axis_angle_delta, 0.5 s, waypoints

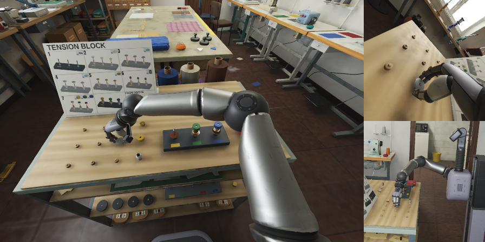R 473 189 25, 1 2 -100, 25 97 3, 26, tips 13 20 105, 20 59 106, 5 58 105, -8 36 47. Base. Head -7 47. Camera 130 -10 471, 68 -8 -73, -12 -99 0

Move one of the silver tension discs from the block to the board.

position: 0.1 0.0 -0.1; gripper: 3.9; thumb: 0.0 -0.7 0.0; index: 0.0 0.7 0.0; middle: 0.0 0.7 0.0; ring: 0.0 -0.1 0.4
base: 0.0 0.0 0.0
